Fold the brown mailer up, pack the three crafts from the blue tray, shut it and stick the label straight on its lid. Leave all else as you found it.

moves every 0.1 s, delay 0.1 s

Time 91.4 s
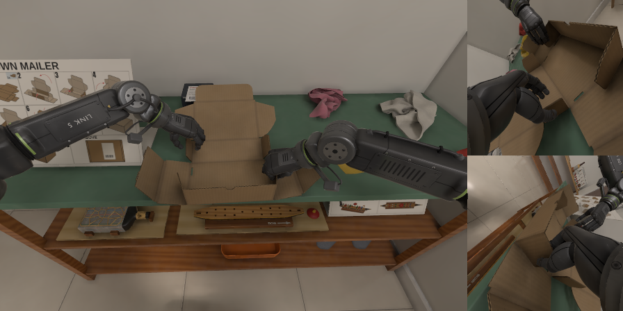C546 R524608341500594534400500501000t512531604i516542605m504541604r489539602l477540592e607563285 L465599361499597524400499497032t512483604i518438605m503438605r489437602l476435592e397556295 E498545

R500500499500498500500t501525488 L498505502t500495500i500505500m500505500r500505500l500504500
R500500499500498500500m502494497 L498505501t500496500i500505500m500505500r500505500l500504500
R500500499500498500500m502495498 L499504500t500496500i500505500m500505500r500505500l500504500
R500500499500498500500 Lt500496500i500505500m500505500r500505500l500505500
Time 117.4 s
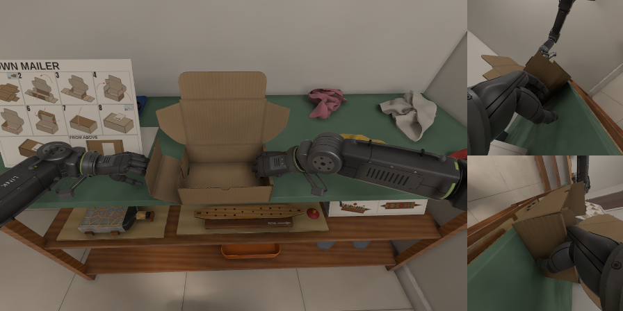C546 R519613347495587549400497496006t512531604i518550605m503549605r490552602l477551591e605563288 L437610340561578510421561503039t513487605i517435605m503436605r490434602l477433591e381578268 E498545

L522481500500500496500
L525481500m500498500
L529482500m500497501
L533484501i501499501
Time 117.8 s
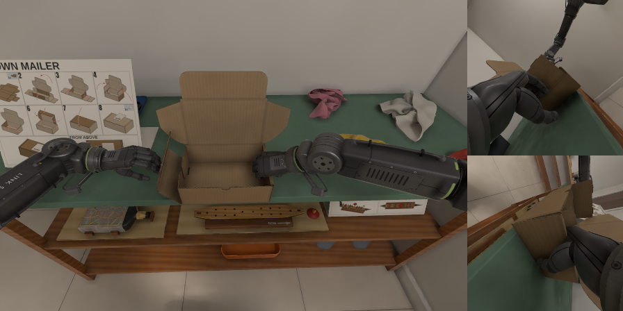C546 R519613347495587549400497496006t512530604i518550605m503549605r490552602l477551591e605563288 L444604341565575510424565503038t513487605i517436605m503436605r490434602l477433591e381578268 E498545

L537486501m500497501
L541489501500500501500i501498500
L543492500500500503500
R500503500501500500500 L537497499500499509500
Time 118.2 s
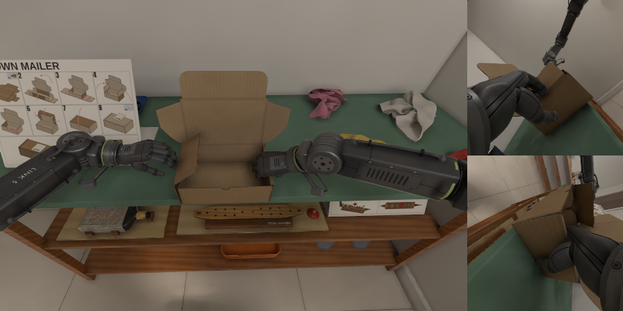C546 R519613347495587549400497496006t512530604i518549605m503548605r490552602l477551591e605563288 L455600341565575510424565503039t513487605i518436605m504434605r490434602l477433591e383578271 E498545

Rt502507498m500498499 L530502497500499517500
Rt503512497m500501501 L524505498499498525500i500492502m499493502
R497502498 L521506499500497531500i500487502m499489503
L518511500503497532500i500482503m499487503
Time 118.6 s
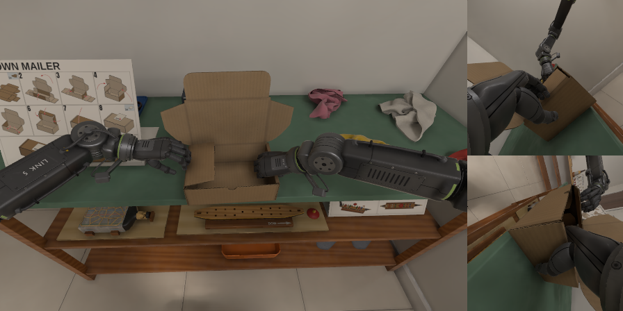C546 R520614348496587550400498496014t509521605i518549604m503545604r490552602l477551591e606563288 L463599341550586511413550502029t513487605i517448602m503443603r490434602l477433591e384575276 E498545

L515517502507496530500i501477504m499484504
L510522503513496525500i501471506m500497501
L506527505517496520500i501466507m501504500
L503532507520496516500i501461507m501505499
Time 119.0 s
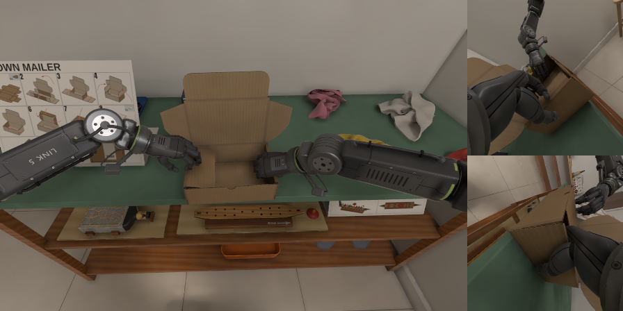C546 R520614348495586550400497496013t508521605i518549604m504546605r490552602l477551591e605563289 L465599342522595521402522501032t513487605i517454596m503430606r490434602l477433591e384566282 E498545

L501535509519497512500i501459509
R499502503 L498502503499500499500t500499500m500503500r500501500l500501500
L498502504495501498500i501456513m500504502
Li501456512m500505502
